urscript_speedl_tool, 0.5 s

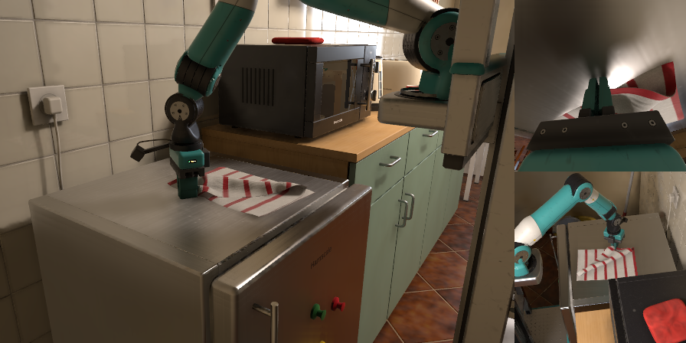R -153 325 855, -2 100 4, -41 -4 91, 3. Camera 339, 0 31 95, 100 -1 0

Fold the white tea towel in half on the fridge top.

speedl(in_tool([-0.032, 0.055, -0.073, 0.12, -0.02, 0.46]), a=5)
rq_move(240)
